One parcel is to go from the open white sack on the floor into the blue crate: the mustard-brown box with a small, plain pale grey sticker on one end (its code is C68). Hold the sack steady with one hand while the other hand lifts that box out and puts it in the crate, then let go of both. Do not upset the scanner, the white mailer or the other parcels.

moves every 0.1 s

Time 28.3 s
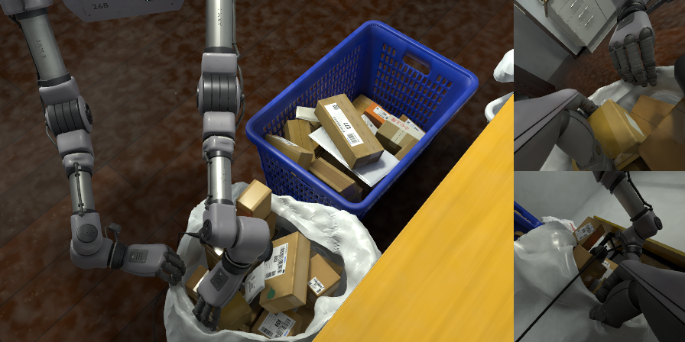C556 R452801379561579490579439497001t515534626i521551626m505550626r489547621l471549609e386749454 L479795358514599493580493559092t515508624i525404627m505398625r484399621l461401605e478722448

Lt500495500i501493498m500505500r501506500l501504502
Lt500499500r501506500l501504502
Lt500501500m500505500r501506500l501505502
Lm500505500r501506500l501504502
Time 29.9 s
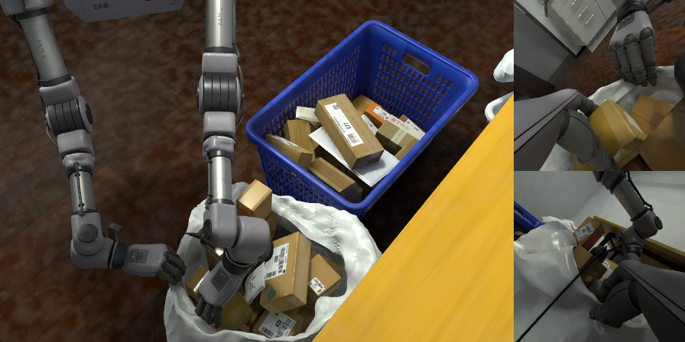C556 R453801379561579490579439497001t515534626i521551626m505550626r489547621l471549609e386749454 L480795358514599493580493559080t515502626i525404627m505409626r485409621l463410608e478722448

hold
Li500501500r500502501
hold
L499497500
L499490500t499489501r500504500
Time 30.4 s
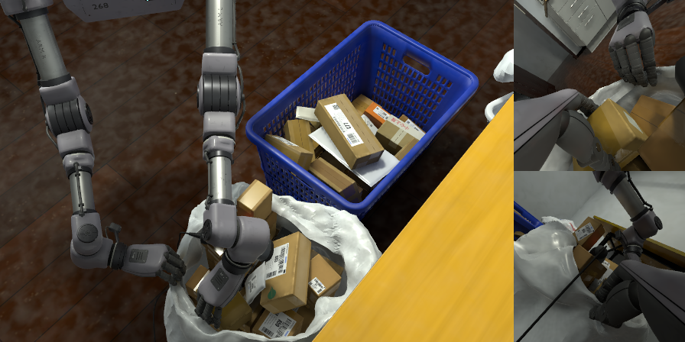C556 R453801379561579490579439497001t515534626i521551626m505550626r489547621l471549609e386749454 L479795358514599493580493559079t516501626i525405627m505410626r485410622l463410608e478722448

L499481500500501501500
L500472499499501501500
L500465499498501503500i500502500m500511498l500501501
L499457499496501506500
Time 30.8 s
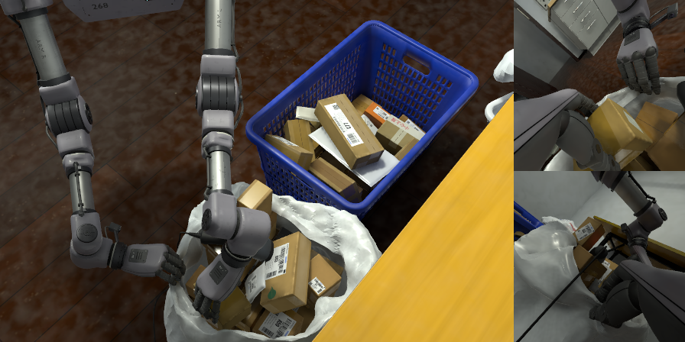C556 R452801379561579490579439497001t515534626i521551626m505550626r489547621l471549609e386749454 L479784358512599491581496558077t516500626i525406627m505410626r485410622l463410608e477726451

L501452500495501507500
L505450502495501507500
L510450504497501505500
L515451506
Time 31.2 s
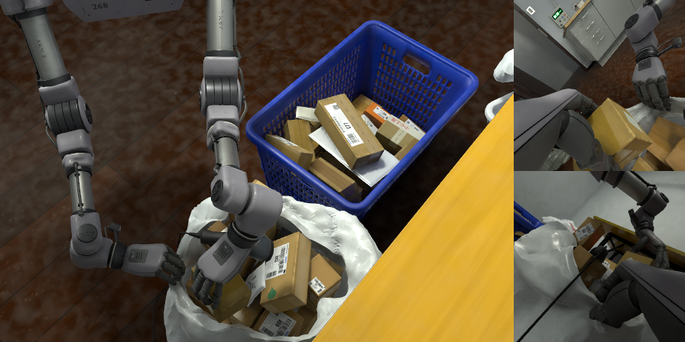C556 R452801379561579490579439497001t515534626i521551626m505550626r489547621l472549609e386749454 L480765358503599485582507557077t516501626i525407627m505410626r485411622l463412609e479729453

L517452506500500501500
L517456506
L515463506
L511471505
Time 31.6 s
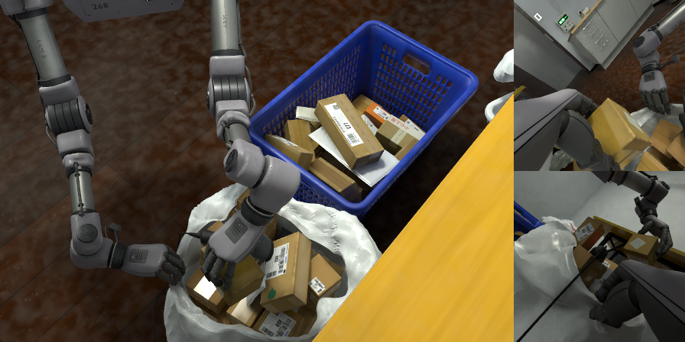C556 R452801379561579490579439497001t515534626i521551626m505550626r489547621l472549609e386749454 L487747361502599484582507557077t516501626i525407627m505411626r485411622l463412609e484727452

L507483503
L503492501
hold
hold
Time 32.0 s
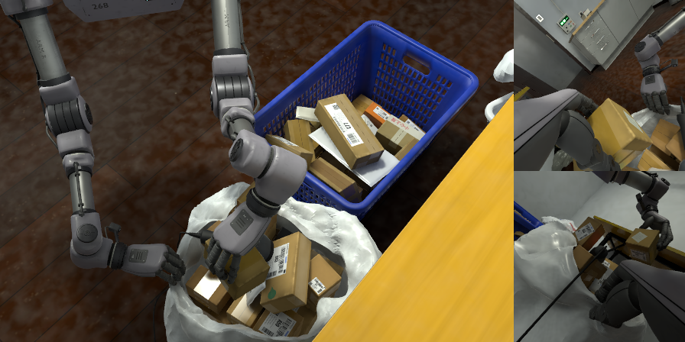C556 R452801379561579490579439497001t515534626i521551626m505550626r489547621l472549609e386749454 L488743362502599485582507557077t516501626i525407627m505411626r485411622l463412609e485726451

hold
hold
Lt498490501i500501501m500510499l500499500
hold
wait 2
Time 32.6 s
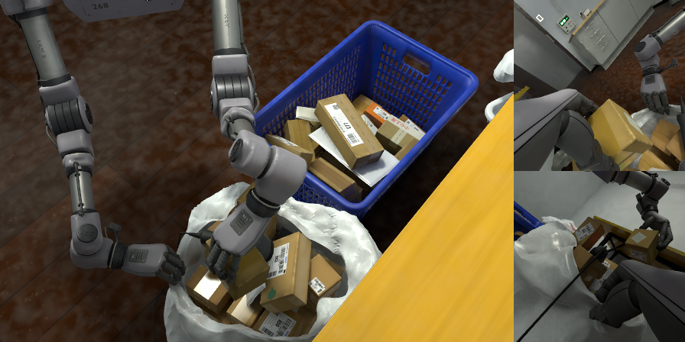C556 R452801379561579490579439497001t515534626i521551626m505550626r489547621l472549609e386749454 L488743362502599485582507557078t514502625i525405628m505411626r485411622l463411609e485726451

hold
R498500499 B500500501
R496500499 B500500503
R494500499500501500500 B500500505
R493499499 B500500508
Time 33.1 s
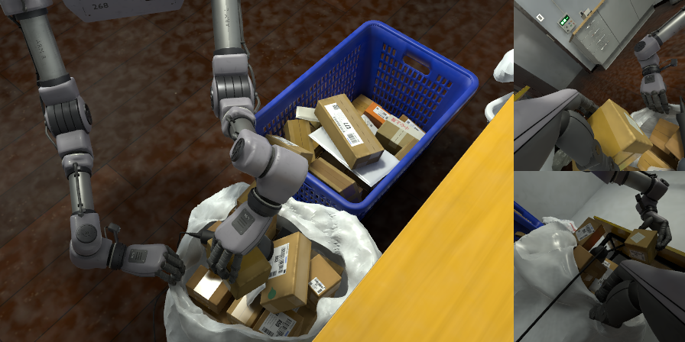C556 R452801379561579490579439497001t515534626i521551626m505550626r489547621l472549609e386749454 L489743363502599485581507557078t514502625i525405628m505411626r485411622l463411609e486726451

R491499498500502500500 L500499500t501488501i500503500 B500500510
R489499497500502500500 B500500512
R487500497501503500500 B500500513
R485500497500503500500 B500500515
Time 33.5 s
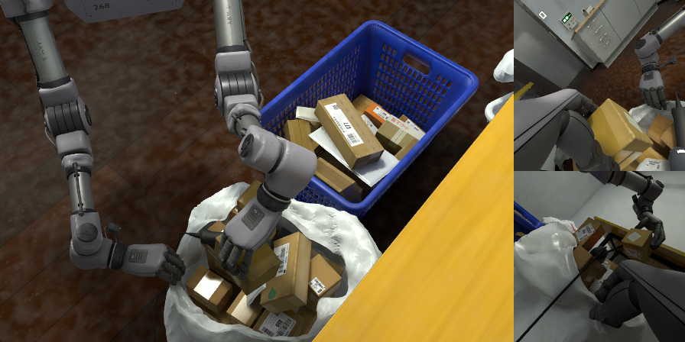C556 R452801379561579491579439497001t515534626i521551626m505550626r489547621l472549609e385750454 L494743365502599485580507560076t515501625i525408628m505411626r485411622l463411609e488726453

R483501497500504500500 B500500517
R482500497500504500500 B500500519
R481500497500504500500 B500500521
R480500496500504500500 B500500522
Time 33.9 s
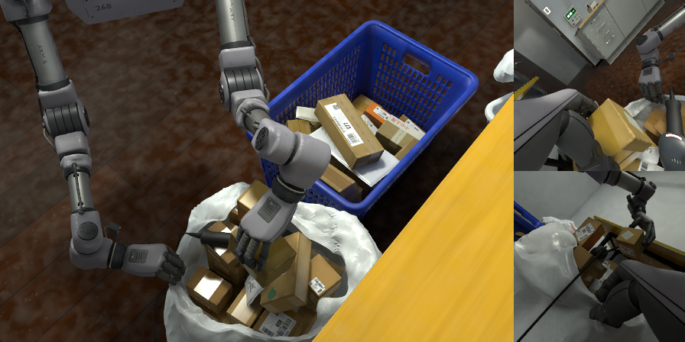C556 R452801379561579491579439497001t515534626i521551626m505550626r489547621l472549609e383753455 L502743369503599485576507564076t515501625i525408627m505411626r485411622l463411609e491726457

R479500496500504500500 B500500522
R477500496500505500500 B500500523
R477499496500505500500 B500500524
R475500496500505500500 B500500526
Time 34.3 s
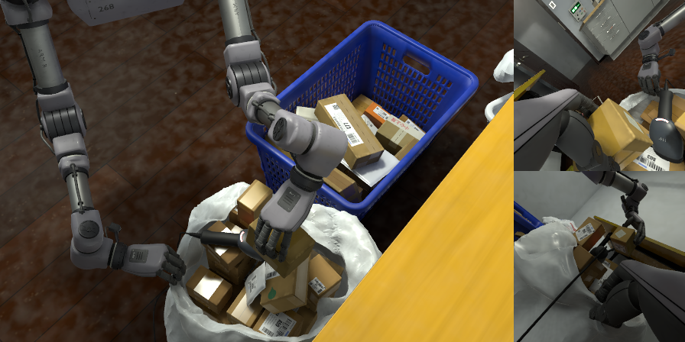C556 R452801379560579491579439497001t515534626i521551626m505550626r489547621l472549609e381755455 L512743374504599485572507569076t515501625i525408627m505411626r485411622l463411609e495726462

R476500496500505500500 B500500526
R476500495500505500500 B500500526
R476500495500505500500 B500500525
R475500495500505499500 B500500525
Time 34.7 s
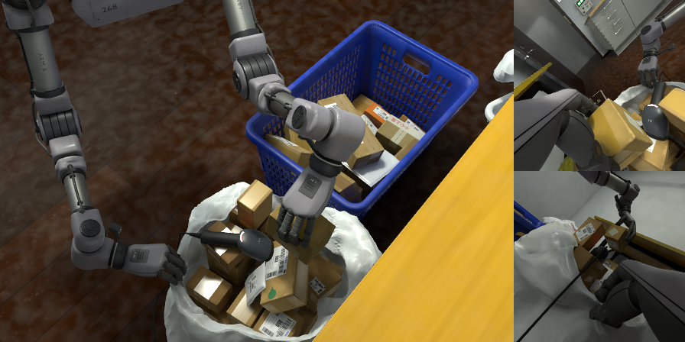C556 R453801379560579491579439497001t515534626i521551626m505550626r489547621l472549609e377756454 L523743382505599485567507574076t515501625i525408627m505411626r485411622l463411609e499726467

R476500496500505500500 Lt499490501r500503500 B500500525
R478500496500505500500 B500500524
R479500496500504500500 Lt499489501i500501500m500511499l500501500 B500500523
R479500496500504500500 B500500522
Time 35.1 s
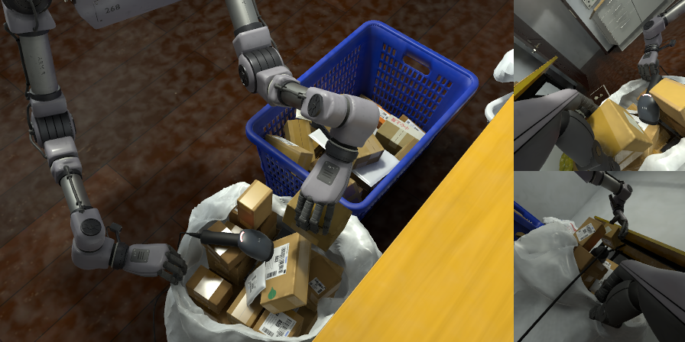C556 R453801380561579491579439498001t515534626i521551626m505550626r489547621l472549609e374757452 L532743389506599486561507579076t515501625i525408627m505411626r485411622l463412609e503726473

R480499496500504500500 B500500522
R481500497500504500500 B501500521
R483500497500504499500 B501500519
R484500497500504499500 B500500517
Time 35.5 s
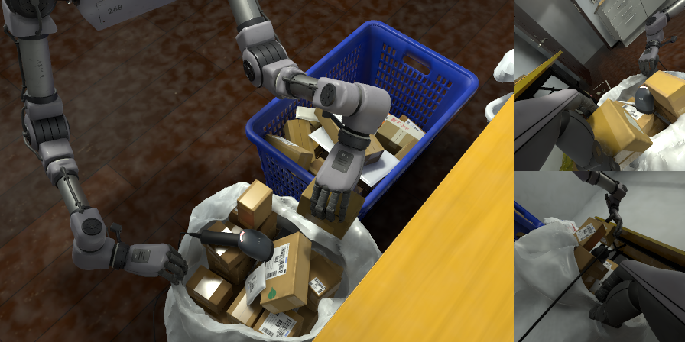C556 R454801380560579491579439498001t515534626i521551626m505550626r489547621l472549609e370757451 L538743395507599486557507582076t515501625i525409627m505411626r485411622l463412609e505726477

R486499496500503500500 B499500515
R487500498500502500500 B500500513
R489501498500502500500 L499500500 B500500511
R492500498500502500500 B500500509
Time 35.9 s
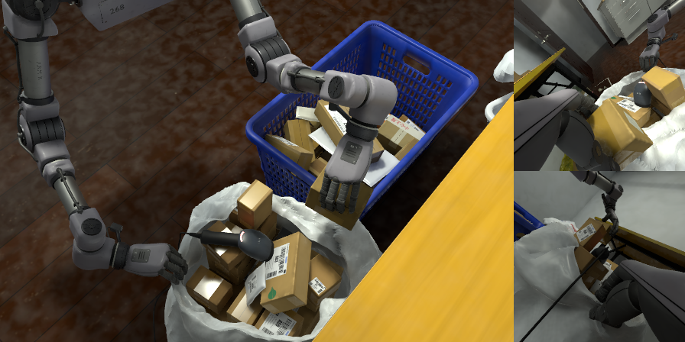C556 R454801380561579491579439498001t515534626i521551626m505550626r489547621l472549609e368756449 L543743400508599487554507584076t515501625i525409627m505411626r485411622l463412609e507726481

R495499498 B500500507
R496500499 B500500505
hold
R499500500
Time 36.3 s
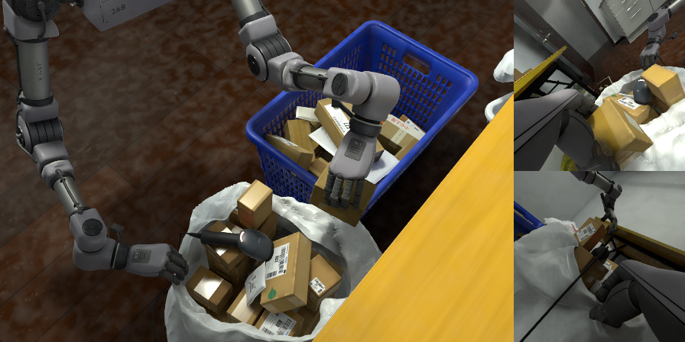C556 R454801380561579492579439498001t515534626i521551626m505550626r489547621l472549609e367756448 L546743402508599487552507585076t515501625i525409627m505411626r485411622l463412609e507726482

hold
R500500500500501500500
hold
hold
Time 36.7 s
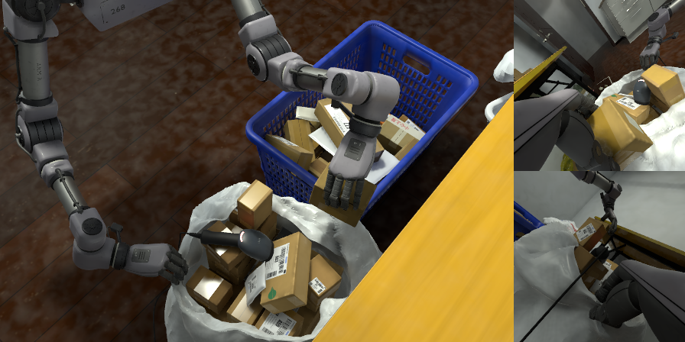C556 R454801380561579491579439498001t515534626i521551626m505550626r489547621l472549609e367756449 L546743402508599487552507585076t515501625i525409627m505411626r485411622l463412609e507726482

hold
L504501507500497501500
L509504516501493501500
L516508528502488502500
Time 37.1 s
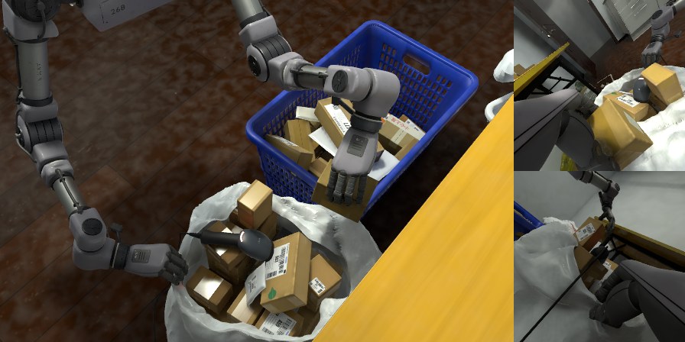C556 R454801379561579491579439498001t515534626i521551626m505550626r489547621l472549609e367756449 L547743405508599487548507587076t515501625i525409627m505411626r485411622l463412609e508728484

L521510535502484503500
L524512541503481503500
L525513543503480503500
L525514544503480503500
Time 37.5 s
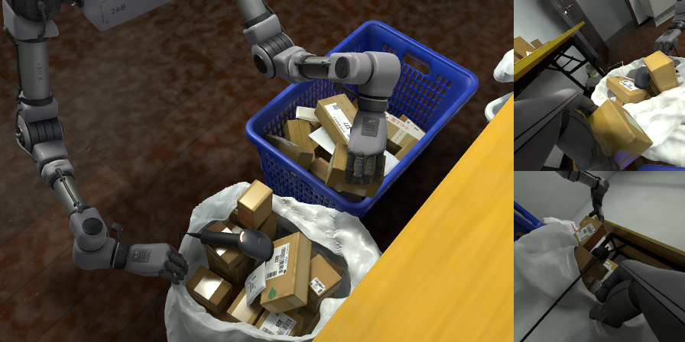C556 R454801380561579491579439498001t515534626i521551626m505550626r489547621l472549609e367756449 L557749423506600493521506598076t515501625i525409627m505411626r485411622l463412609e511737496

L525514545503480503500
L525514545503480503500
L526515545502480502500
L526516547503480501500
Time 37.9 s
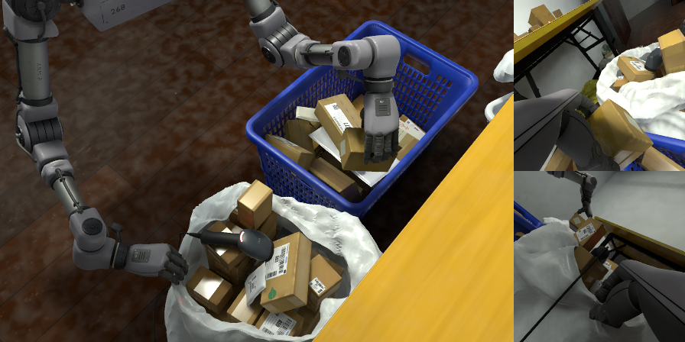C556 R454801380561579491579439498001t515534626i521551626m505550626r489547621l472549609e367756449 L566754439503600497496503600076t515501625i525409627m505411626r485411622l463412609e516745514

L526517547503481500500
L527518548503480500500
L527519548503480499500
L527519548504480499500
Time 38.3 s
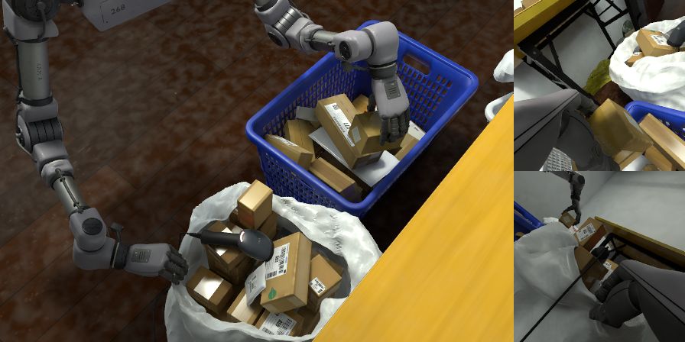C556 R454801380561579491579439498001t515534626i521551626m505550626r489547621l472549609e367756449 L578762461503600503465499594076t515501625i525409627m505411626r485411622l463412609e520748535

L529520548504480499500
L530520547504480499500
L529519546504481499500
L529519547503480499500
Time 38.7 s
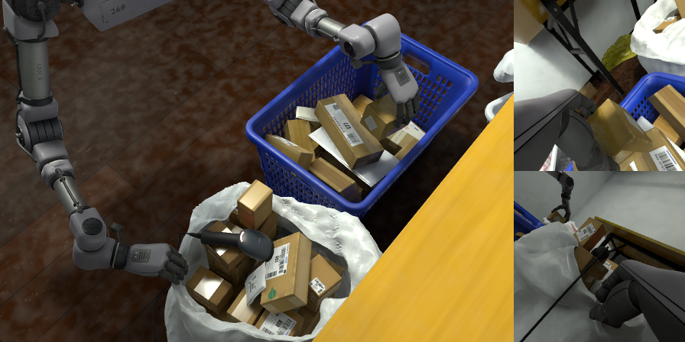C556 R454801380561579491579439498001t515534626i521551626m505550626r489547621l472549609e367756449 L589771481502600509441494580076t515501625i525409627m505411626r485411622l463412609e523745553

L529518547503480498500
L528517547503480498500
L527515546503480499500
L527513546502480499500
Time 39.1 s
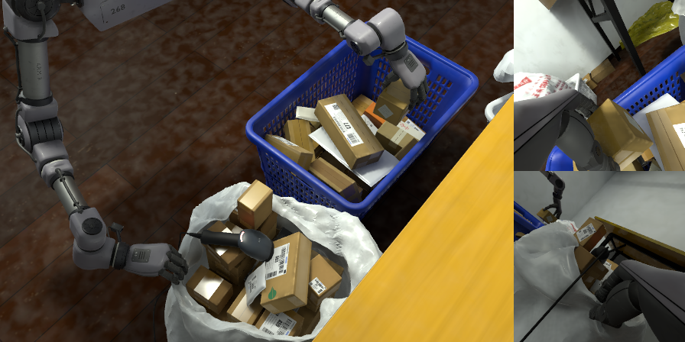C556 R454801380561579491579439498001t515534626i521551626m505550626r489547621l472549609e367756449 L599777498501599513423493563076t515501625i525409627m505411626r485411622l463412609e526740567

L527512546501480499500
L526514545501480499500
L524518544502480499500
L521528538502483499500
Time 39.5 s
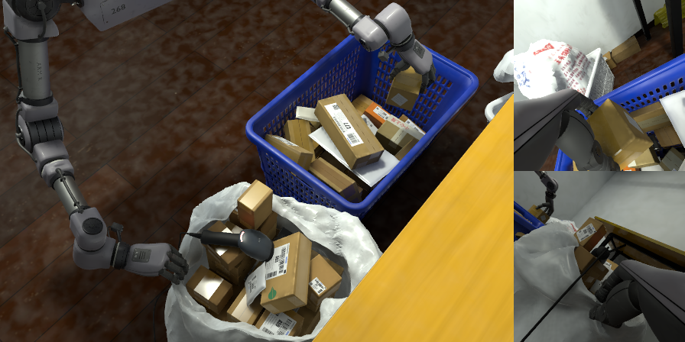C556 R454801380561579491579439498001t515534626i521551626m505550626r489547621l472549609e367756449 L609783517498599514408493538076t515501625i525409627m505411626r485411622l463412609e528734576

L517540532501486499500
L510550519501491499500
L505556509501495499500
L501558501
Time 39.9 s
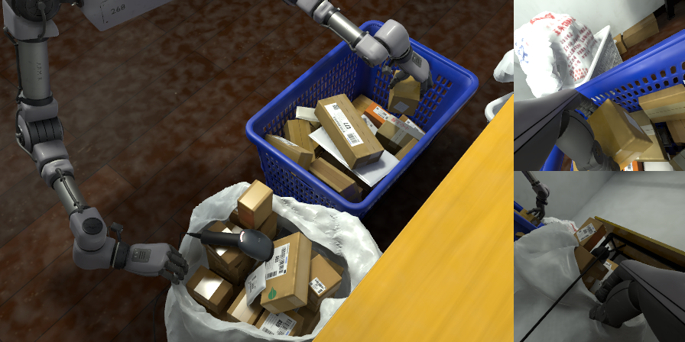C556 R454801380561579491579439498001t515534626i521551626m505550626r489547621l472549609e367756449 L615805527497599515403493524076t515501625i525409627m505411626r485411622l463412609e524740569

L500558499
L500550498
L500542498
L500532498
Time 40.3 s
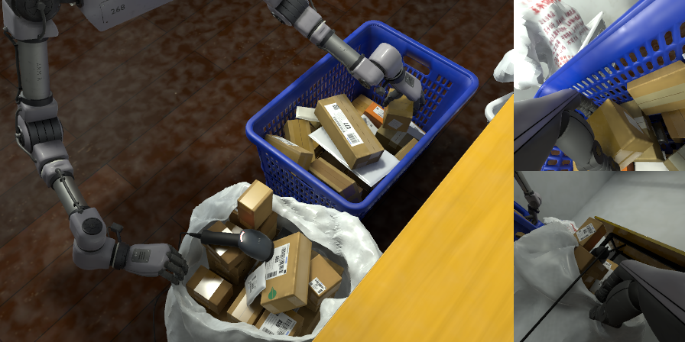C556 R454801380561579491579439498001t515534626i521551626m505550626r489547621l472549609e367756449 L615823527497599515403493523076t515501625i525409627m505411626r485411622l463412609e522746555

L499522498
L500511498
L500503499
hold
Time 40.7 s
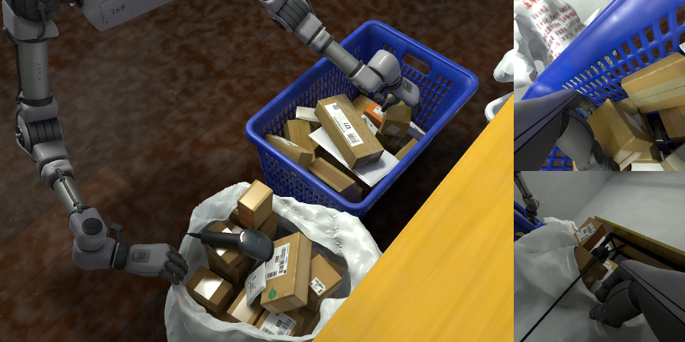C556 R454801380561579491579439498001t515534626i521551626m505550626r489547621l472549609e367756449 L614829526497599515403493524076t515501625i525409627m505411626r485411622l463412609e522746550

hold
hold
L500500500
L500502500
L500504500
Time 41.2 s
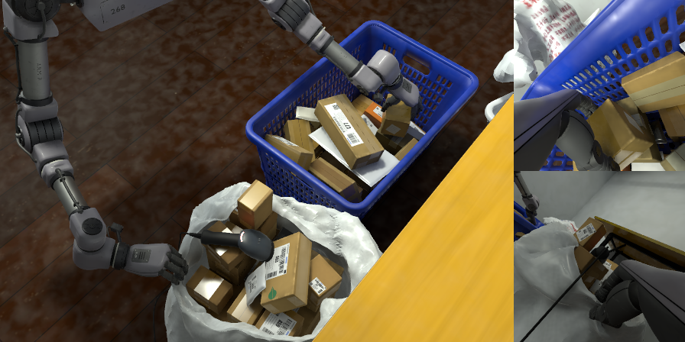C556 R454801380561579491579439498001t515534626i521551626m505550626r489547621l472549609e367756449 L614829527497599515403493524076t515501625i525409627m505411626r485411622l463412609e522747550

L501505500
L501506500i500502500r499503500
L501506499
L500505499
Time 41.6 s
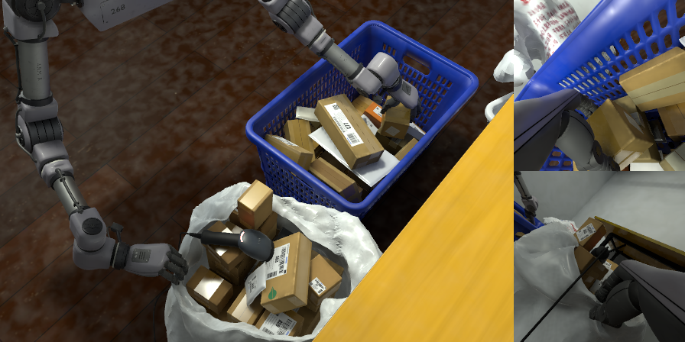C556 R454801380561579491579439498001t515534626i521551626m505550626r489547621l472549609e367756449 L614832527497599515403493524076t515501625i524409627m505411626r485411622l463412609e523746547

L500505500
L500498501
hold
hold
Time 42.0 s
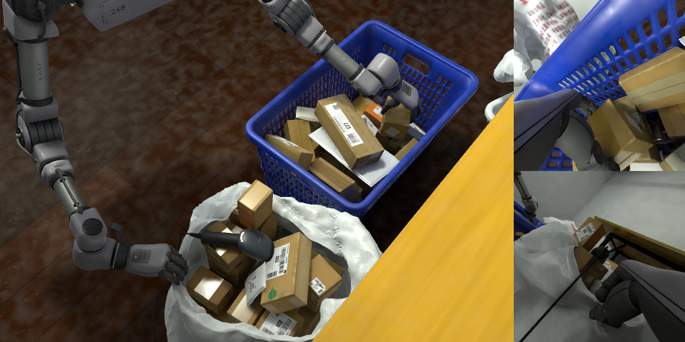C556 R454801379561579491579439498001t515534626i521551626m505550626r489547621l472549609e367756449 L615832526497599515403493524075t515501625i524410627m505412626r486412622l463412609e523746547

hold
hold
hold
Rt502517495i499493498m500496498r500501501l500501500 L501501500t499492501m500506500r499502500
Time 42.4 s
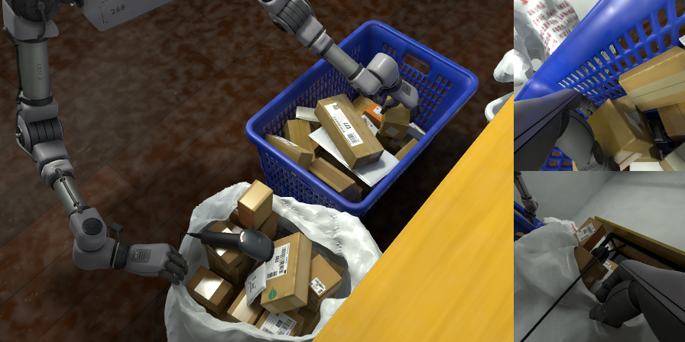C556 R454801379561579491579439498001t515534626i521551626m505550626r489547621l472549609e367756449 L614832526497599515403493524075t515501625i524410627m505412626r486412622l463412609e523746547

Rt501505498i500504501m500507500r499509501l499507501 L500502500t500499500i501500500m500501500r500501500
Rt500488499i502520501m500525502r498527502l496522501 Lt500501500m500499500r500499500
Rt500479499i502524500m500525499r498527500l494529500 L500499500i500499500l500499500
Rt500477499i502521499r498519499l495523499 L500493500t500501500i500498500r500499500l500498500
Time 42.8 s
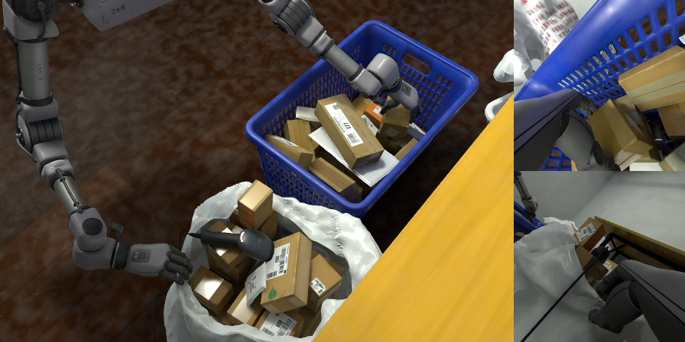C556 R454801379561579491579439498027t515526625i522567627m505569627r487569623l468568611e367756449 L614832526497599515403493524079t515503625i524409627m505410626r485410622l463412609e523746546

Rt500487499i501513498m500510498r499508498 L500485501m500499500r500499500
Rt500496500r500505499 L501478501t500503500i500496500m500496500r500496500l499497499
R500499501 L501472501t500507499i501492499m500488500r499490500l498492497
R501493500t500501500 L500462500t500507498i501491498m500486499r499487500
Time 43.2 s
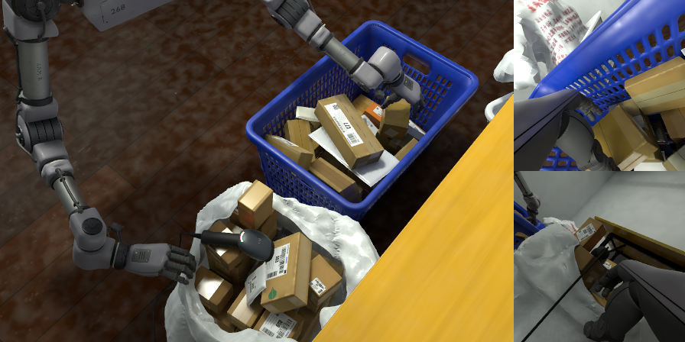C556 R454801380561579491579439498051t515513624i523579625m505579625r486579621l465580610e367756449 L615824527497599515403494524088t515507625i525403627m505405626r485406622l462408608e522746554

R501486499 L500452500i501492498m500489499r499491500l498492497
R500479500 L500447500r499493500l499493497
R497475501 L500446501t500501500
R489471503 L501446500
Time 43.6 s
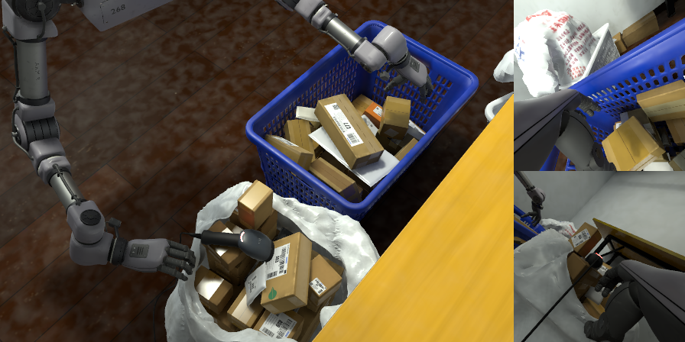C556 R454793380561579491579439498050t515514624i523580625m505579625r486579621l465580610e364755449 L615803527498599515403494524096t515512623i526396625m505394625r484394622l461399604e523741568

R481469506 L500449500i500499500
R474469508 L500459500
R472472508 L499471500
R476477507 L499485500
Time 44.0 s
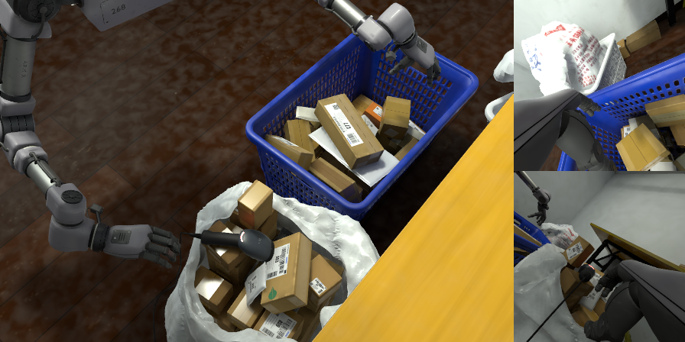C556 R444781382560579491579439498050t515514624i523580625m505579625r486579621l465580610e348750450 L615786527497599515403494524096t515512623i526396625m505394625r484394622l461400604e528733577

R482482505
R490490503
hold
hold
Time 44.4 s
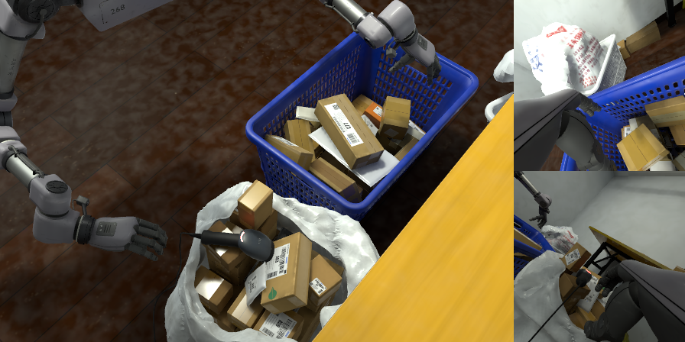C556 R439776384561579491579439498050t515514624i523580625m505579625r486579621l465580610e340745448 L614785526497599515403493524096t515512623i526396625m505394625r484394622l461400604e529731578

hold
hold
hold
hold
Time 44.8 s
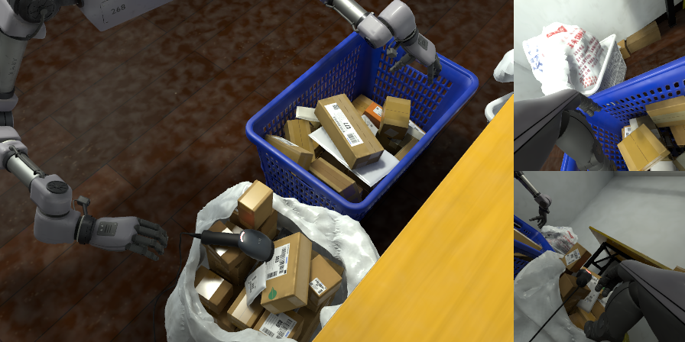C556 R440776384561579491579439498050t515514624i523580625m505579625r486579621l465580610e340745448 L615785527497599515403493524096t515512623i526396625m505394625r484394622l461400604e529732578

hold
hold
hold
hold
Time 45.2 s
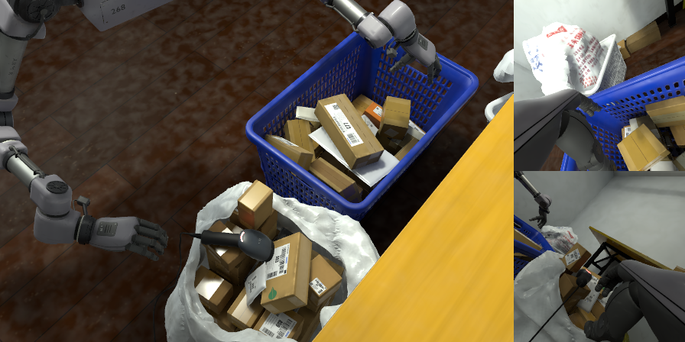C556 R440776384561579491579439498050t515514624i523580625m505579625r486579621l465580610e340745448 L615785527497599515403493524096t515512623i526396625m505394625r484394622l461400604e529732578

hold
hold
hold
hold
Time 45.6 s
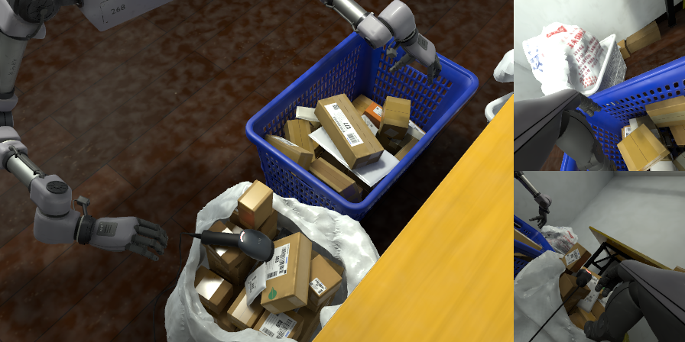C556 R440776384561579491579439498050t515514624i523580625m505579625r486579621l465580610e340745448 L615785527497599515403493524096t515512623i526396625m505394625r484394622l461400604e529732578

done
